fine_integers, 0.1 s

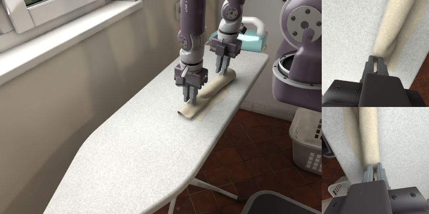R 381 -85 939, 13 4 -99, 99 1 13, 12. L 401 102 922, 12 -3 -99, -99 -2 -12, 12. Base. Camera -9 702 1445, 54 -59 -60, -79 -60 -12
38116,-8547,93890,21564,21866,1937,1184,40117,10161,92230,-21916,21601,-1604,1219,0,0,0

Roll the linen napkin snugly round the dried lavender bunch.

38550,-8521,93308,21591,21885,1922,1184,40066,10272,91876,-21910,21602,-1631,1218,15,-18,3
